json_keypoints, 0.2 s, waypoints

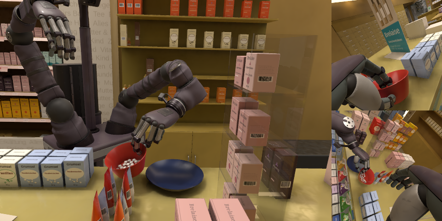R 383 -306 349, 0 0 -100, 100 0 0, 114, tips 15 -24 137, 21 109 141, 4 109 141, -13 110 136, -28 111 118. L 619 -194 83, -18 -41 -90, -15 91 -38, 1, tips 15 -35 139, 23 -50 141, 6 -50 141, -9 -34 60, -22 -34 54. Camera 1105 -606 374, -66 71 -26, 73 69 2
{"right": {"points": [382.9, -306.5, 469.5, 315.6, -306.4, 349.6, 449.8, -306.3, 349.4], "thumb": [15.1, -24.4, 137.4], "index": [21.1, 109.2, 140.6], "middle": [3.9, 109.5, 140.5], "ring": [-12.6, 110.0, 135.9], "little": [-28.1, 111.1, 118.2]}, "left": {"points": [641.4, -145.3, 190.1, 617.8, -184.7, 78.7, 620.8, -203.5, 86.6], "thumb": [14.7, -34.6, 139.1], "index": [23.4, -50.3, 140.6], "middle": [6.4, -50.1, 140.8], "ring": [-8.8, -34.4, 59.9], "little": [-22.3, -33.9, 53.8]}}

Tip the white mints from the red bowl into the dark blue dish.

{"right": {"points": [382.7, -306.3, 469.5, 315.6, -306.3, 349.5, 449.8, -306.2, 349.5]}, "left": {"points": [658.3, -112.6, 228.1, 652.6, -138.0, 110.5, 655.4, -157.0, 116.2], "thumb": [16.7, -47.6, 135.1], "index": [22.4, -42.3, 137.6], "middle": [5.4, -42.1, 136.8], "ring": [-8.8, -34.8, 58.4], "little": [-23.3, -34.9, 51.8]}}
